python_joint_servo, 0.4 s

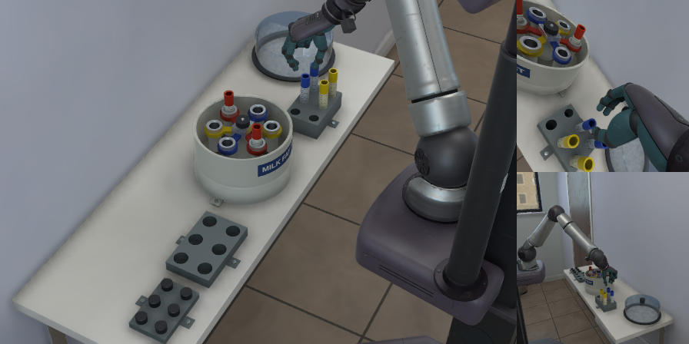R joints 32 44 -12 86 -123 -55 69, 536 -256 154, 0 0 -100, 83 56 0, 28, tips 15 25 124, 24 69 125, 6 69 125, -10 40 66, -21 39 60. Torso joints 717. Base. Camera -320 1060 1365, 43 -56 -71, -80 -60 0
arm.servo_j([0.562, 0.769, -0.210, 1.506, -2.139, -0.959, 1.208])
arm.gripper.move(0.028)
arm.move_thumb(0.015, 0.025, 0.124)
arm.move_index(0.024, 0.069, 0.125)
arm.move_middle(0.006, 0.069, 0.125)
arm.move_ring(-0.010, 0.040, 0.066)
arm.move_little(-0.021, 0.039, 0.060)
torso.move(0.717)
base.move(0.000, 0.000, 0.000)

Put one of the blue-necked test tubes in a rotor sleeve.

arm.servo_j([0.571, 0.789, -0.208, 1.504, -2.125, -0.951, 1.190])
arm.gripper.move(0.029)
arm.move_middle(0.006, 0.068, 0.125)
arm.move_ring(-0.010, 0.040, 0.065)
